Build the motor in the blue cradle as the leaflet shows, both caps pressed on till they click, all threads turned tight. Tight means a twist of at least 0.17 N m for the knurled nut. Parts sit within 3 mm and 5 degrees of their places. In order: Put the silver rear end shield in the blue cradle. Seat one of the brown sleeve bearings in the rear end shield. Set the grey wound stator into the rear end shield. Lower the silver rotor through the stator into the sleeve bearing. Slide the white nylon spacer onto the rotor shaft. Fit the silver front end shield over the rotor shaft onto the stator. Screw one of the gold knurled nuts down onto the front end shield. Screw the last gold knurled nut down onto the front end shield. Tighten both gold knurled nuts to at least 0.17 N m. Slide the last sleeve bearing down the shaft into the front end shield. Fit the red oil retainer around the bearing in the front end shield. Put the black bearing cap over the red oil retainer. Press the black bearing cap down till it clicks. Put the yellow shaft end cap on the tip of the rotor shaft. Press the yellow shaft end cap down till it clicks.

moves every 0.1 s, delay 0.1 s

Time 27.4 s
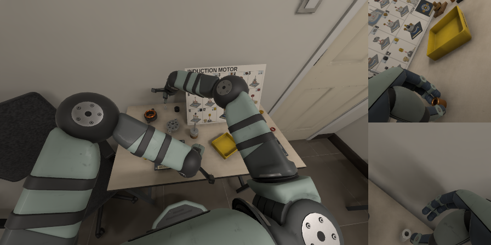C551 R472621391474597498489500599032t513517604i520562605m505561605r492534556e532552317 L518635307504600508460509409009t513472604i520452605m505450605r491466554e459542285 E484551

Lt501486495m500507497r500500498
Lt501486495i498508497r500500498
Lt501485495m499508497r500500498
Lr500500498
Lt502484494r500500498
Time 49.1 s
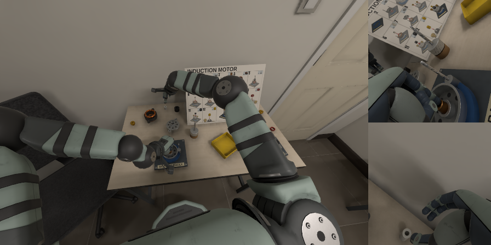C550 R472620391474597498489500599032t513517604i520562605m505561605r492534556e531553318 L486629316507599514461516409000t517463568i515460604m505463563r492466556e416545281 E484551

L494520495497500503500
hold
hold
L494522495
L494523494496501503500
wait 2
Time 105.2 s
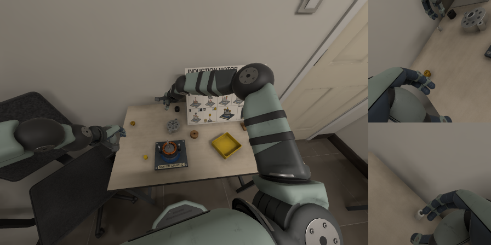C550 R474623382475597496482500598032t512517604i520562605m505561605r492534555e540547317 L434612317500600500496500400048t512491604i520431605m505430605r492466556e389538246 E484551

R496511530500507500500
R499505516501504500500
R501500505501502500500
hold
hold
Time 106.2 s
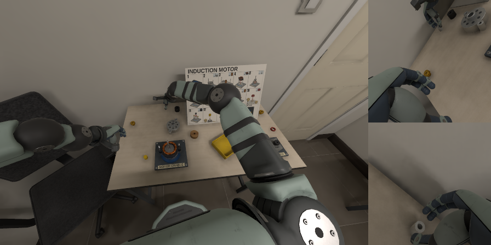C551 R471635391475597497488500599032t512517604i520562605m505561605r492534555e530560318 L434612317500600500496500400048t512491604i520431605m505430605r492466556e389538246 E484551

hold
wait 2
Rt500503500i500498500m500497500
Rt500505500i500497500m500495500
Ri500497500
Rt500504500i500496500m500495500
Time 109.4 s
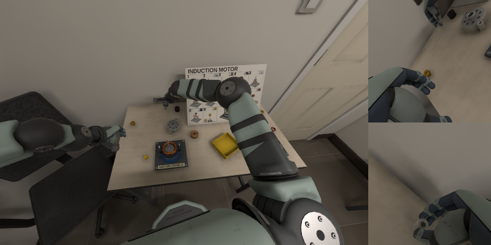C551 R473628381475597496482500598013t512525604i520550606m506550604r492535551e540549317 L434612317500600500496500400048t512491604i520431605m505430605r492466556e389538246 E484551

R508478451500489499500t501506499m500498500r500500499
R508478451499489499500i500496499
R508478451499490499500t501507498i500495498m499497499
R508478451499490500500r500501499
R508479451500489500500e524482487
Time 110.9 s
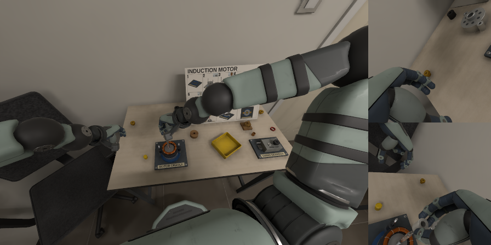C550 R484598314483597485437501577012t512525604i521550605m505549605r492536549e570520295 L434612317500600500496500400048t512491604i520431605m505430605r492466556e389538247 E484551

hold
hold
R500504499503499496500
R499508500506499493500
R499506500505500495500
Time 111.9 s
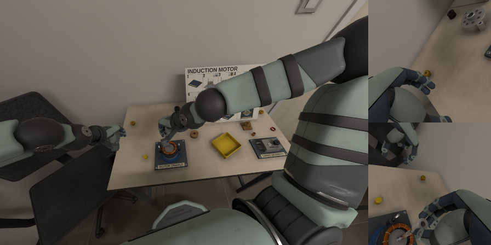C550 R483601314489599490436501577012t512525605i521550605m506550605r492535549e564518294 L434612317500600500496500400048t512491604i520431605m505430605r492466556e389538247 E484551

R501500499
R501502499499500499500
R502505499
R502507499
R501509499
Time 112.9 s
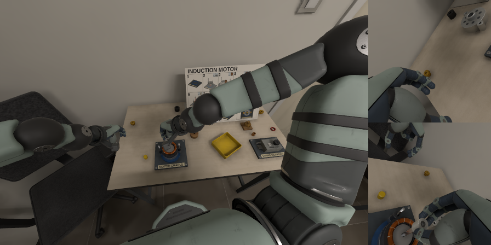C550 R484607314491599488436503577012t513525605i521550605m506550605r492535549e563520297 L434612317500600500496500400048t512491604i520431605m505430605r492466556e389538247 E484551

Rt502506498
R501501499
R501506500
R501512500
R501516499e493510512
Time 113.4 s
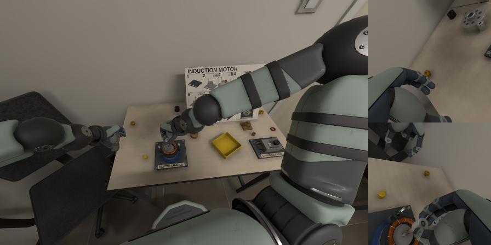C550 R484609314490599489436503577012t514525604i521550605m506550605r492535549e562521299 L434612317500600500496500400048t512491604i520431605m505430605r492466556e389538247 E484551

R501519499e492511513
R501519499500500499500e491511512
R501518499
R501514500
R501511499
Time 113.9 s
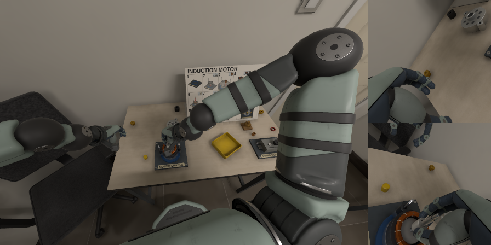C550 R484618314492599488436504577012t514525604i521550605m506550605r492535549e558526304 L434612317500600500496500400048t512491604i520431605m505430605r492466556e389538247 E484551

R501506499t500505499
hold
hold
hold
Rt500503500i499498500
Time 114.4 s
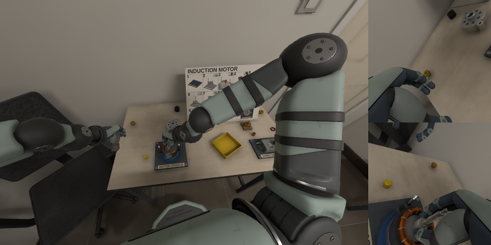C550 R484620314491599488436504577012t513525604i521550605m506550605r492535549e557527305 L434612317500600500496500400048t512491604i520431605m505430605r492466556e389538247 E484551

Rt501500500i500499500m500499500
Rt500499500i500501500m500501500
hold
Rt500499500i500502500m500502500
Rm500502500
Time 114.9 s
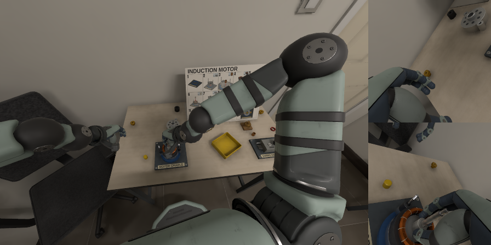C550 R484620314491599488436504577015t513523605i521551606m506550605r492535549e557527305 L434612317500600500496500400048t512491604i520431605m505430605r492466556e389538247 E484551

Rt500497500i500503500m500503500
Rt500498500i500504500m500504500r500499502
Rt500499500m500504500r500499504
Rt500501500i499502500r500499504
Rr500500503
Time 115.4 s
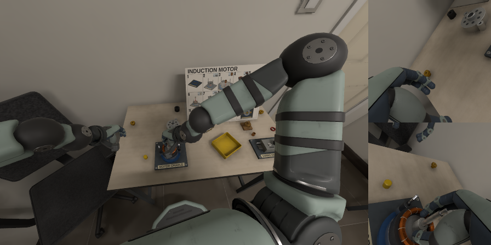C550 R484620314491599488436504577022t513521605i521556606m506555605r492534552e557527305 L434612317500600500496500400048t512491604i520431605m505430605r492466556e389538247 E484551

Rr500500502
hold
Rr500500501
hold
R501494499t499497500i500503500m500503500
R501484499t499493500i500507500m500507500
R501471499t500491500i500509500m500509500
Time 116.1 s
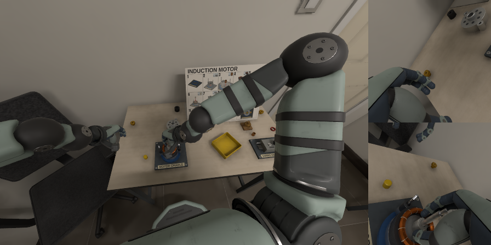C550 R484619314491599488436504577024t513521605i520558606m506558605r492534555e558525303 L434612317500600500496500400048t512491604i520431605m505430605r492466556e389538247 E484551

R502459500t500493500
R512463506501502500500 L508500504500498500500
R529479516502506499500 L521503514500496500500
R543496525502508498500 L534506525500494501500e533492544
R548505529502509498500 L543508532500493501500
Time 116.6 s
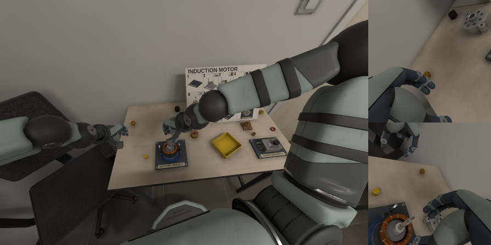C550 R492604319492599491441503581040t513513605i520566606m506566605r492534555e573521296 L440613322500600500500500400048t512491604i520431605m505430605r492466556e397535257 E484551

R548508528502510497500 L547508533501493501500
R546508526503510497500e532516498 L547508532501493501500
R546507525503510497500 L547507531501492500500
R546507526503510497500 L547508532501492500500
R546507527503510497500 L546508532501492500500
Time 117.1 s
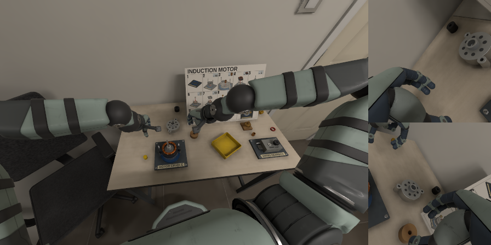C550 R516608333495600496456501590040t513513605i520566606m506566605r492534555e589529292 L464618338499600500514500401048t512491604i520431605m505430605r492466556e425536279 E484551

R545507527502510497500 L545508532501493500500
R542507524502509497500 L540507528501494500500
R536506521502508497500 L532505522501495500500
R525504514502506497500 L521502514501496500500
R511501506 L509500506e512510504
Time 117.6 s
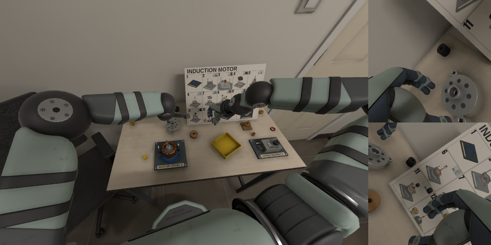C551 R537612346499600500471500596040t513513605i520566606m506566605r492534555e599537289 L484622352499600500525500403048t512491604i520431605m505430605r492466556e448543287 E484551

hold
R498498499500500500500
hold
hold
hold
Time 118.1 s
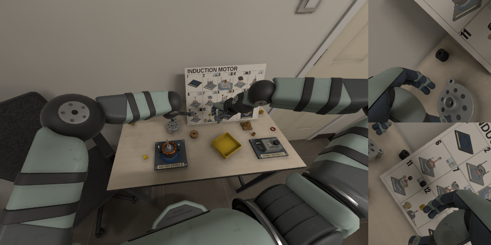C550 R540612348500600500472500596040t513513605i520566606m506566605r492534555e599537289 L486622353500600500526500403048t512491604i520431605m505430605r492466556e449544287 E484551

hold
R498499498
hold
hold
hold
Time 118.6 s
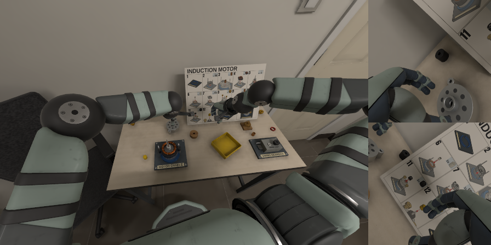C550 R539612347500600500472500596040t513513605i520566606m506566605r492534555e599537289 L486622353499600500526500403048t512491604i520431605m505430605r492466556e449544287 E484551

L501509501
L502519502500500499500
L501522501
L500517500
L499509499
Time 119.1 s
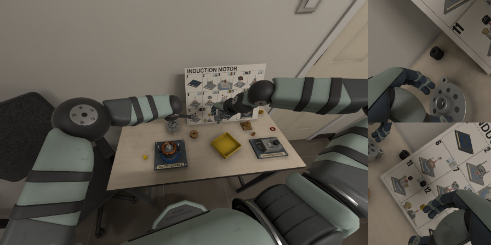C551 R539612347500600500472500596040t513513605i520566606m506566605r492534555e599537289 L487629354500600500526500403048t512491604i520431605m505430605r492466556e450549289 E484551

hold
hold
hold
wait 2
R499499499 Lt500496500i500503500m500503500
Lt500495500i500505500m500505500
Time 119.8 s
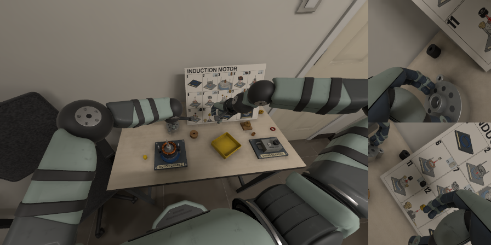C550 R539612347500600500472500596040t513513605i520566606m506566605r492534555e599537289 L487630354500600500526500403047t512490604i520431605m505431605r492466556e450549289 E484551

Lt500495500
L500500498t500495500i500505500m500505500
Lt500496500i500505500m500505500
Lt500496500i500505500m500505500
Lt500496500i500505500m500505500
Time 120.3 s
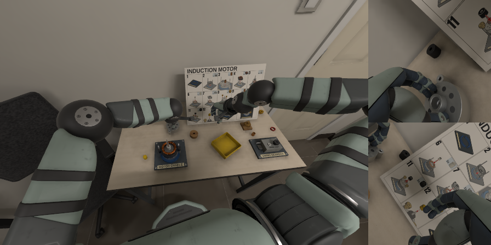C550 R539612347500600500472500596040t513513605i520566606m506566605r492534555e599537289 L487630354500600500526500403033t512484605i520438605m505439605r492466556e450549289 E484551

Lt500496500i500505500m500505500
Lt500496500i500505500m500505500
Lt500495500i500505500m500505500
Lt500495500i500505500m500505500
L499501499t500494500i500505500m500505500
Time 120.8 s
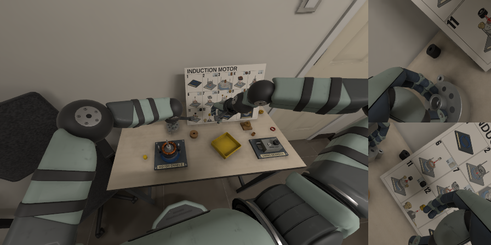C550 R539612347500600500472500596040t513513605i520566606m506566605r492534555e599537289 L487630354500600500526500403022t512480605i520444605m505445606r492466556e450549289 E484551

Lt500499500i500506500m500500499
Lt500496499i500502499m500502499
Lt501490497i499503498m500504498r500500498
Lt502483496i499505498m500507498
Lt502483495i499506498m500507497r500500497
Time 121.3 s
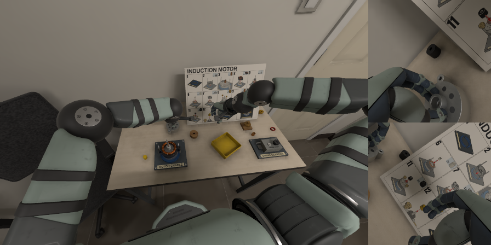C550 R539612347500600500472500596040t513513605i520566606m506566605r492534555e599537289 L487630354500600500526500403020t513479604i520446605m505446605r492466554e450549289 E484551

Lt501485496i499507498m500508497
Lr500500498
Lr500500498
hold
L500494499r500500498
L500484498
L499472496500502500500r500500498
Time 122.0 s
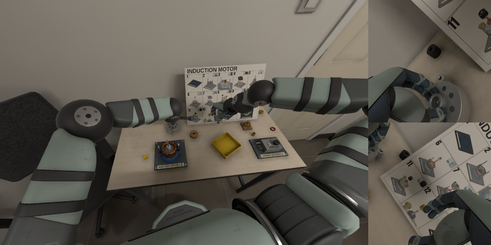C551 R539612347500600500472500596040t513513605i520566606m506566605r492534555e599537289 L487628354500600500526500403019t513478604i520446605m505446605r492466550e450548288 E484551

L499465492500506500500
L499465488500512500500
L498470484500516500500r500499498
L498475480500518500500
L499479477500519500500
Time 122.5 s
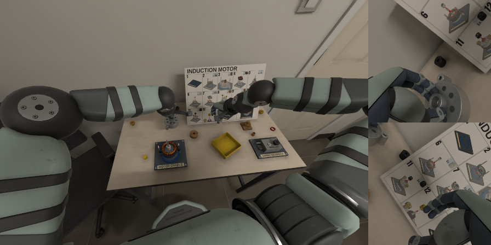C550 R539612347500600500472500596040t513513605i520566606m506566605r492534555e599537289 L486612348500600500504500400019t513478604i520446605m505446605r492465547e440536282 E484551

L499480475500519499500
L499481474500519499500r500499500e469490486
L498481474500519500500e470492486
L498481475500519500500
L499481475500519500500
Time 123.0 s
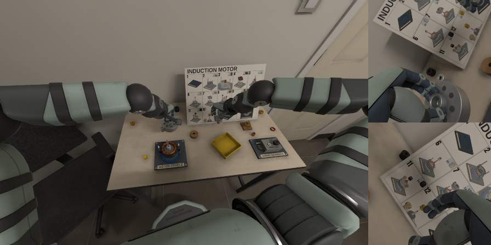C550 R539612347500600500472500596040t513513605i520566606m506566605r492534555e599537289 L486603335500600501470501405019t513478604i520446605m505446605r492464547e425530274 E484551

L499480475499519500500
L499480475499519499500
L499481475500519499500
L498482474500519500500
L498483474500519500500
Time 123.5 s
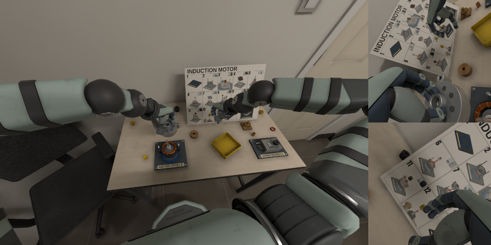C550 R539612347500600500472500596040t513513605i520566606m506566605r492534555e599537289 L485593323500600501439501421019t513478604i520446605m505446605r492464547e414527265 E484551

L499491475500516499500
L499505479500510499500
L499511485
hold
hold
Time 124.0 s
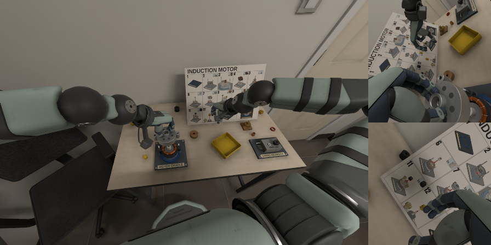C550 R539613348500600500472500596040t513513605i520566606m506566605r492534555e599537289 L485594314501600501427501431019t513478604i520446605m505446605r492464547e408528262 E484551

hold
hold
L499507498501500501500
L499514497
L500519497501501501500e499510509
L500519499e499512510
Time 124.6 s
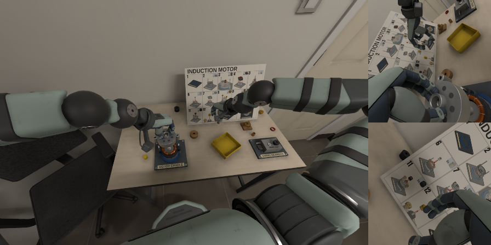C550 R539612348500600500472500596040t513513605i520566606m506566605r492534555e599537289 L485598314500600502427501431019t513478604i520446605m505446605r492464547e408529264 E484551

L500518499e500510510
Re500502502 L501514498
L501508498
hold
hold
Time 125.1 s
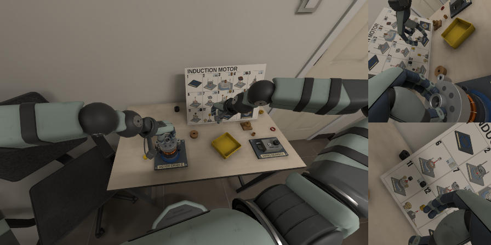C550 R539612347500600500472500596040t513513605i520566606m506566605r492534555e600537289 L485605314499600503427501432019t513478604i520446605m505446605r492464547e408532267 E484551

hold
L499499499501499500500
L499500500
L499502500
L500504499500500499500
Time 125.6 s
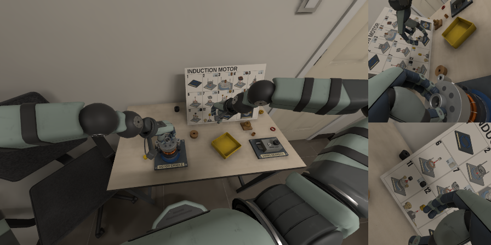C550 R539612348500600500472500596040t513513605i520566606m506566605r492534555e600537289 L485605314499600503427502431019t513478604i520446605m505446605r492464547e409533267 E484551

L500505499
L499505498
L499503498
hold
hold
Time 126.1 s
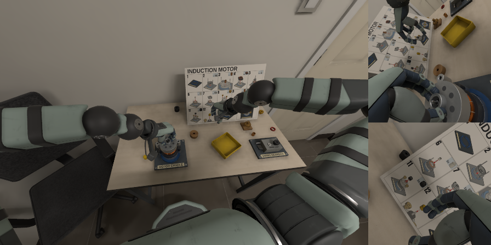C550 R539612348500600500472500596040t513513605i520566606m506566605r492534555e600537289 L485608314500600503427502431019t513478604i520446605m505446605r492464547e408534268 E484551

hold
L500504499
L500509499
L500512499
L500512498
L500510498
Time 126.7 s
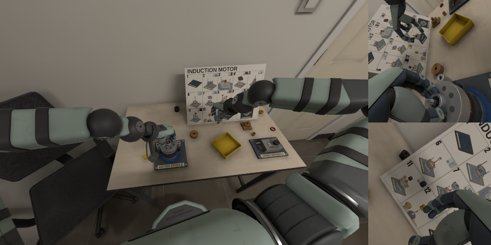C550 R539612348500600500472500596040t513513605i520566606m506566605r492534555e600537289 L485612314500600503427502431019t513478604i520446605m505446605r492464547e408536270 E484551

L500507499
L499504499
hold
hold
hold
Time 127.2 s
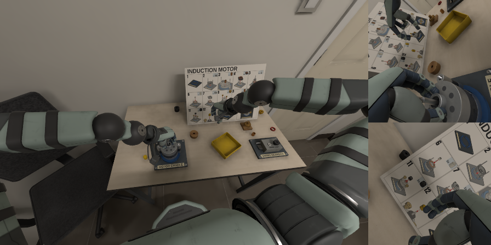C550 R539612348500600500472500596040t513513605i520566606m506566605r492534555e600537289 L485615314500600503427502431019t513478604i520446605m505446605r492464547e408537271 E484551

Lt501493498i499504499m500504499
Lt501500500i500501500m500501500
Lt500501500i500499500m500499500
Li500499500
Lt499500500i500499500m500499500
Li500498500m500499500
Lt500504500i500495500m500495500
Lt500508500i500491500m500491500r500501504
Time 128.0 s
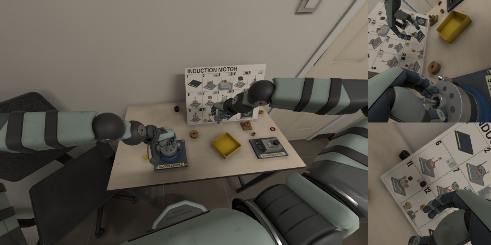C550 R539612348500600500472500596040t513513605i520566606m506566605r492534555e600537289 L485615314500600503427502431024t512481605i521444605m505444606r492464547e408537271 E484551

Lt500509500i500491500m500490500r500502505
Lt500505500r500502506
Lt500501500i499497500r500501504
Lr500500503
hold
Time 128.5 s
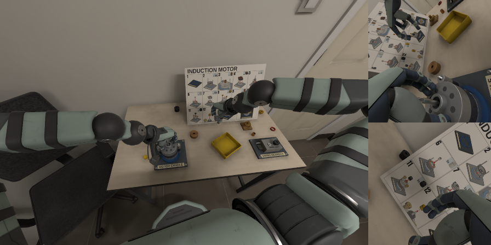C550 R539612348500600500472500596040t513513605i520566606m506566605r492534555e600537289 L485615314500600503427502431042t512488605i520434605m505433606r492466554e408537271 E484551

hold
Lr500500501
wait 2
R514499503500504500500 L500490499
R528499507500508500500 L499479500
R535499508500510500500 L493472504
R533499508500509500500 L485473511
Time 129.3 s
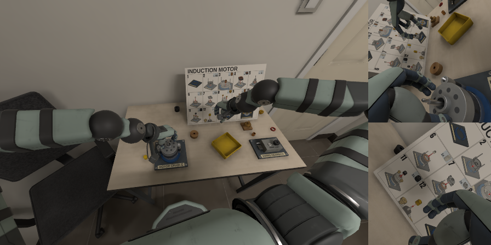C550 R547612350500600500479500598040t513513605i520566606m506566605r492534555e604541286 L485610314500600503427502431042t512488605i520434605m505433606r492466556e408534267 E484551

R521499505500506500500 L472487520
L463505527499499500500e483516498
L459514530
L459516530499499500500
L460515529
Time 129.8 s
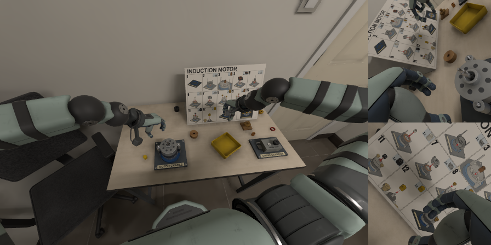C550 R554612352500600500486500599040t513513605i520566606m506566605r492534555e607543284 L469608327500600502428501430042t512488605i520434605m505433606r492466556e401540265 E484551

L460515529500499500500
L460515530500499500500
L459516530500498500500
L460515530
L461514529500499500500
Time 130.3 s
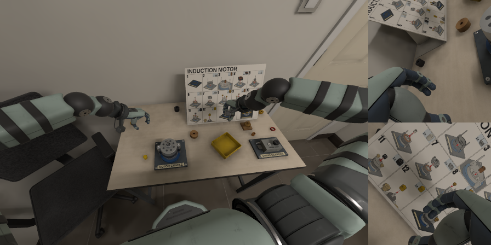C550 R554612352500600500486500599040t513513605i520566606m506566605r492534555e607543284 L448616344500600501430501429042t512488605i520434605m505433606r492466556e399547268 E484551

L462515529499499500500
L464515527
L471516521500499500500
L480516514
L490511506
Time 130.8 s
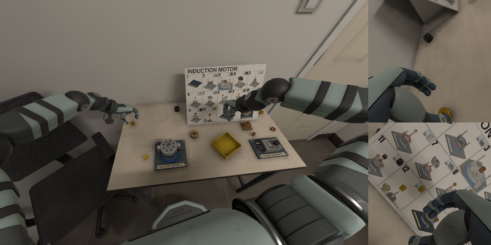C551 R554612352500600500486500599040t513513605i520566606m506566605r492534555e607543284 L430625358501600500431500428042t512488605i520434605m505433606r492466556e403555275 E484551

hold
hold
hold
L499508502
L499516504
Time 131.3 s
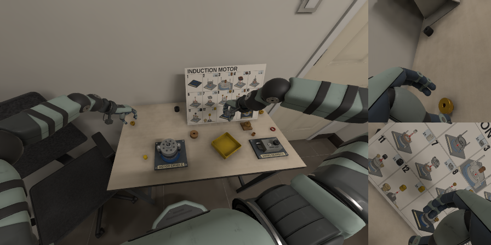C550 R554612352500600500486500599040t513513605i520566606m506566605r492534555e607543284 L429627359500600500431500428042t512488605i520434605m505433606r492466556e403557276 E484551

L500519503
L501515501
L500509499
hold
hold
